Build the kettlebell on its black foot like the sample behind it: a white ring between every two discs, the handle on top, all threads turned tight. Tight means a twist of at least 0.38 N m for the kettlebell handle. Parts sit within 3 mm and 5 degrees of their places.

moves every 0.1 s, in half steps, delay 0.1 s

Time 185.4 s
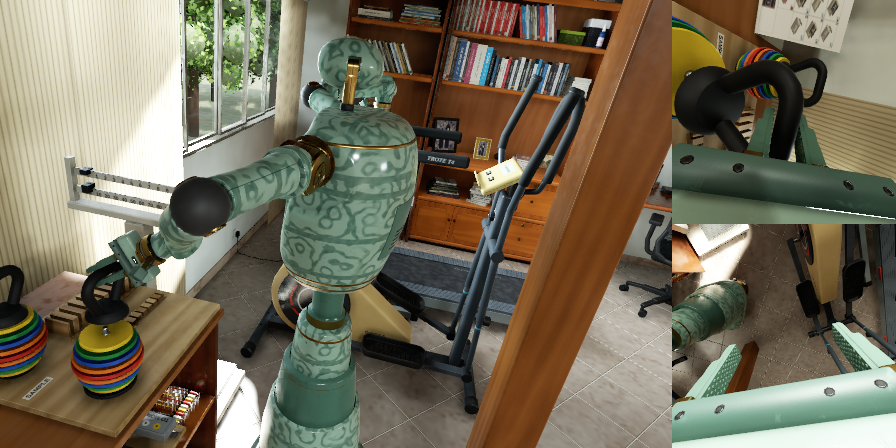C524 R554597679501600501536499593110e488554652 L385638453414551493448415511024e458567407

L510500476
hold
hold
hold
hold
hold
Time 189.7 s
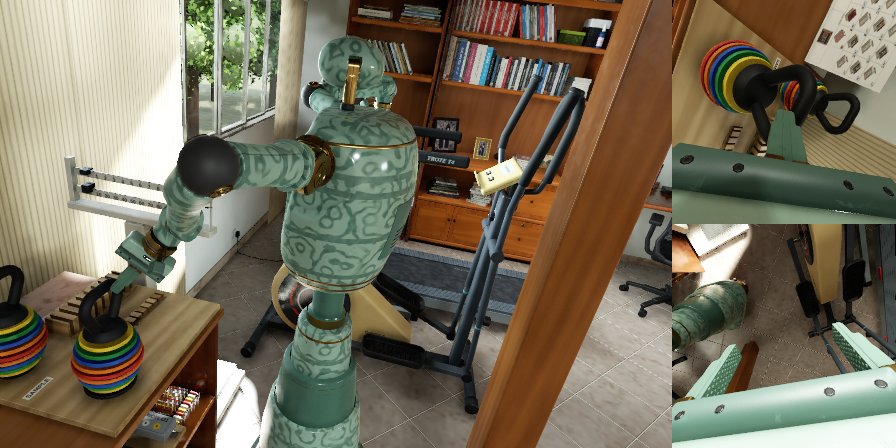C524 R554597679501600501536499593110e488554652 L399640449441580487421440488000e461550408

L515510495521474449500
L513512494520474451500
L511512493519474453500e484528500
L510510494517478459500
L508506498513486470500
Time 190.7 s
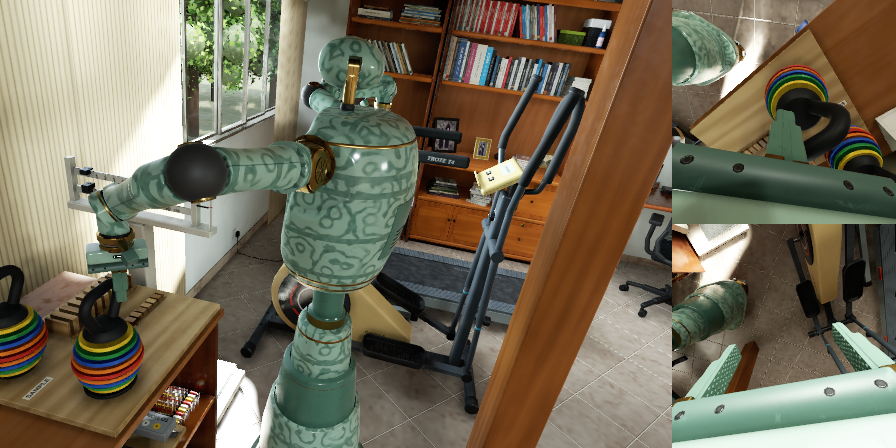C524 R554597680501600500536499593110e488554652 L404644447500600500412500453000e456554410

hold
hold
L499500497
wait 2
L500500500
hold
L499500497
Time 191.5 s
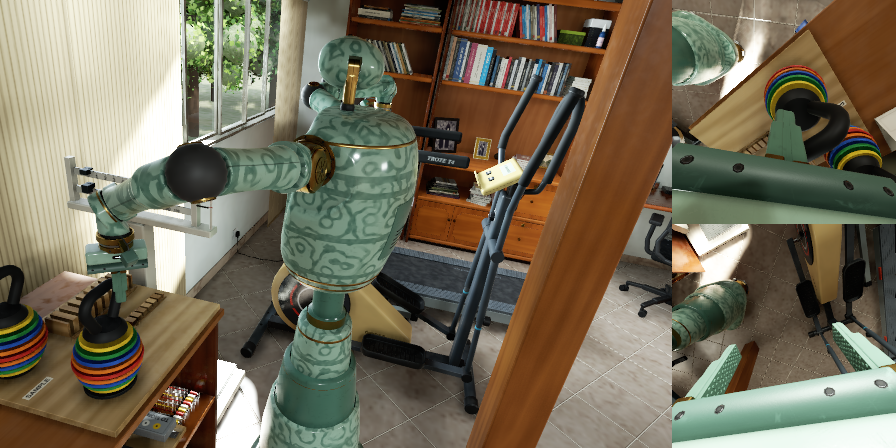C524 R554597679501600501536499593110e488554652 L403644447500600500412500453000e456554410

L494500483500498500500
L484498468500496500500
L468498460500496500500
L451500464500496500500
L448500481500494500500
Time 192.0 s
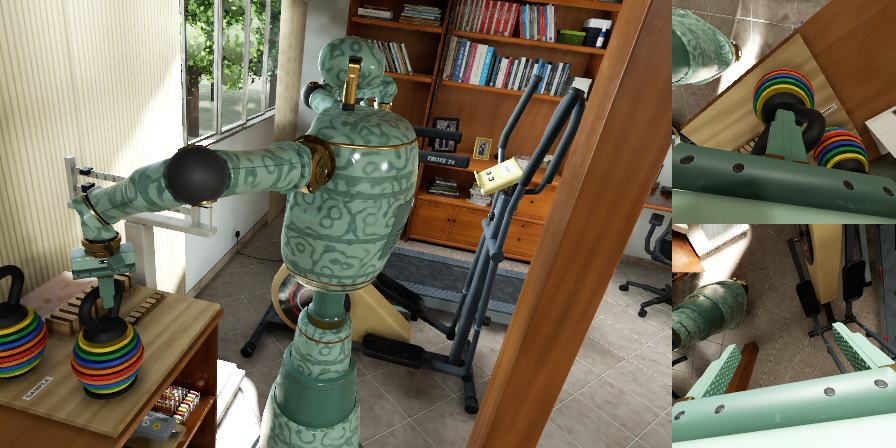C524 R554597680501600500536499593110e488554652 L398644440500600500413500451000e456556410

L452500495498494499500e507670500
L453502500497494501500e493660519
L451504520499496502500
L451504548499494502500
L459500573499492502500
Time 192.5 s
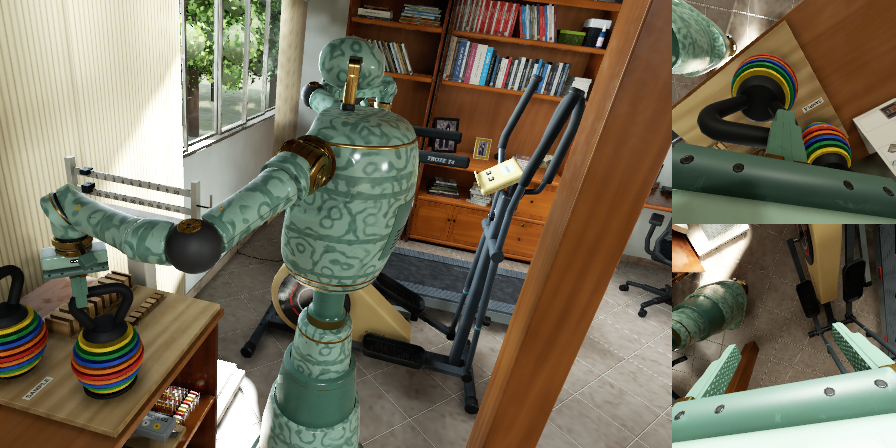C524 R554597679501600501536499593110e488554652 L384644442500600500416500446000e451591415

L485500589500492500500
L518500583499492502500
L554500562501492503500
L579500535502492501500
L585498497503492499500
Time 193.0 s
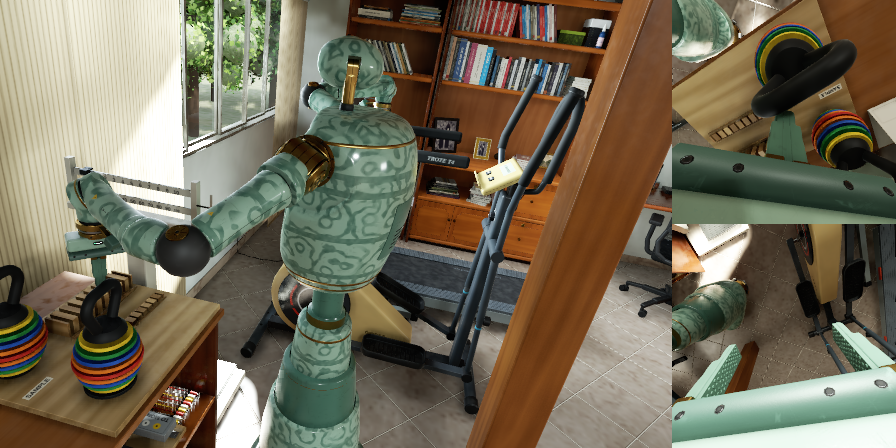C524 R554597679501600501536499593110e488554652 L389645459499600499420499440000e447594418

L577498464503492499500
L552498443501494498500
L525496426501494498500
L490494419500494500500
L457494423497492501500
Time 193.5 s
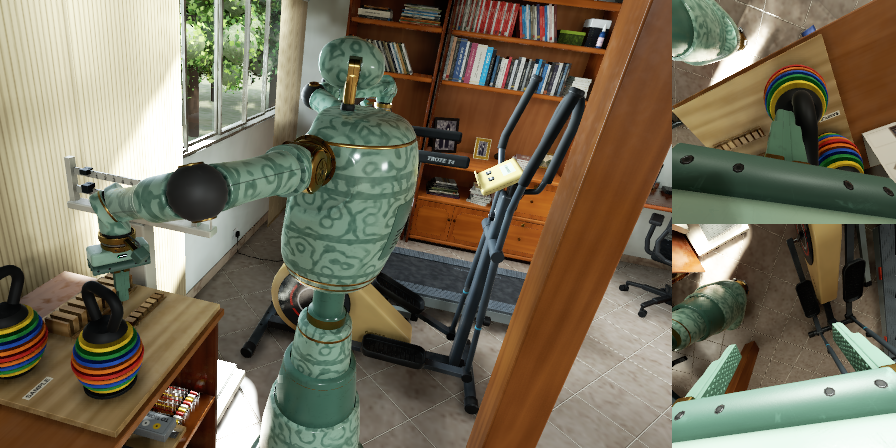C524 R554597680501600501536499593110e488554652 L403645447500600500424500435000e456562408

L430496449497492501500
Re500498500 L416500476500492500500e488670509
L423504513500490500500e466662538
L433502554497492501500e445608558
L459500581497492501500e452562550
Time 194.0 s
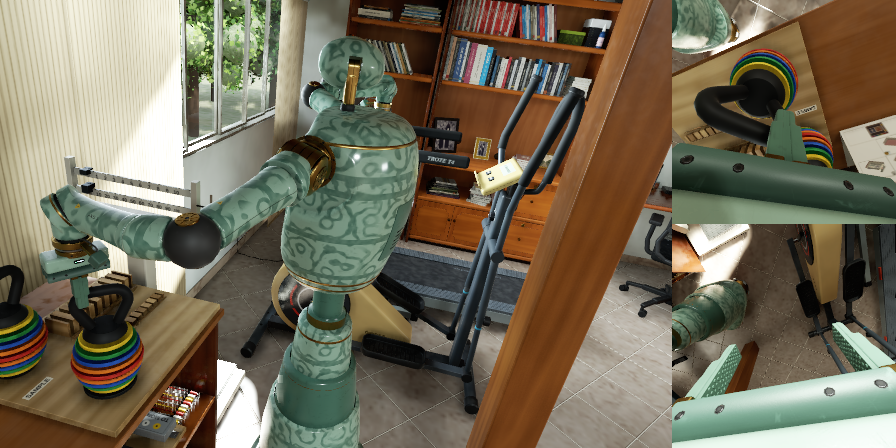C524 R554596679501600501536499593110e488554652 L384645442501600500430501428000e450589415

L491500590499492502500e468534535
L529500577501492503500e496510507
L559498558501492503500
L578498525502492501500
L584500492502492501500
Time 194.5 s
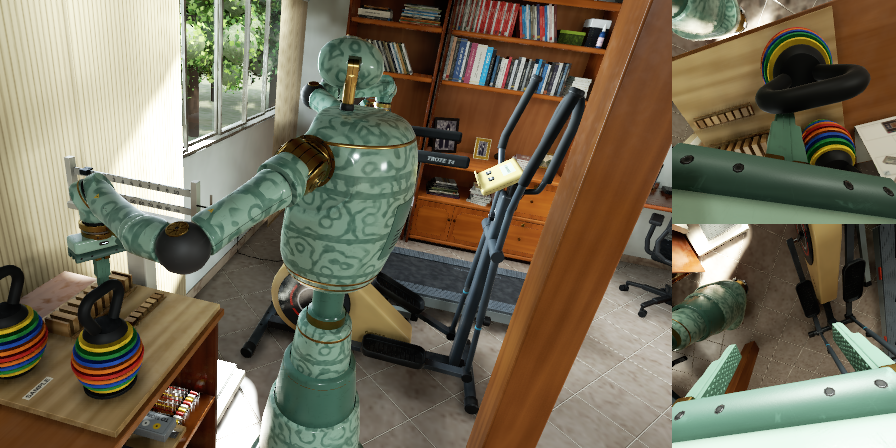C524 R554597679501600501536499593110e488554652 L392645459499600500436499423000e450589415

L572500457501492498500
L551498430501492498500
L512494417500492500500
L475494416498494499500
L444496434498494499500
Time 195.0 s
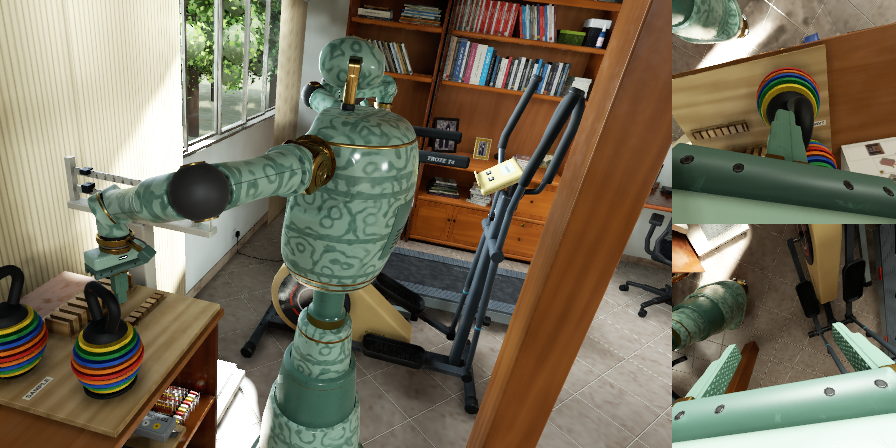C524 R555597680501600500536499593110e488554652 L401645443500600500442500419000e457561408

L422498459498492499500
L420502494498490499500e474654524
L427504529499490502500
L444500567498492503500
L472500586497492501500
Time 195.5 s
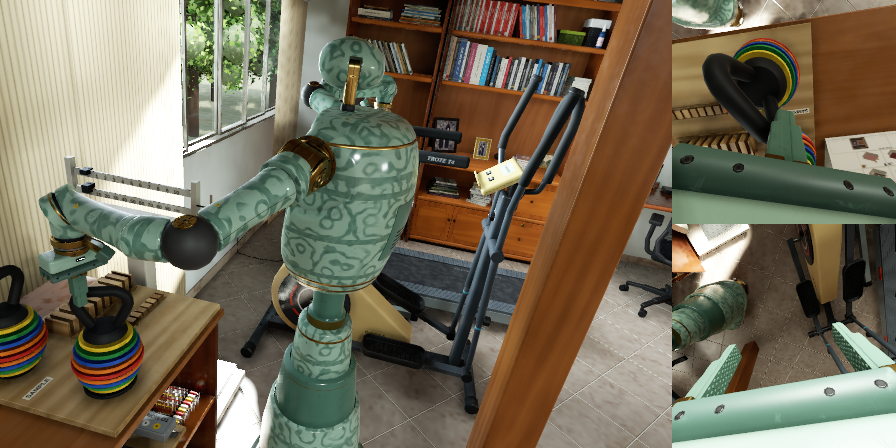C524 R554597679501600501536499593110e488554652 L384645442500600501448501415000e452586413

L508500584499492502500
L542500574501492503500
L570500543502492501500
L583500512502492501500
L578500474500492500500
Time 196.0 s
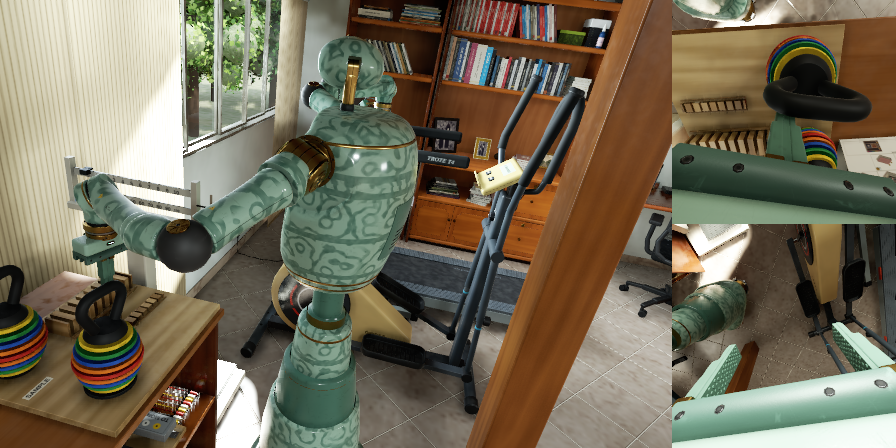C524 R554597680501600501536499593110e488554652 L394645459499600500455499411000e451587413

L565498445501492498500
L533496424501492498500
L500494414500492500500
L461496421498492499500
L433496440498492499500
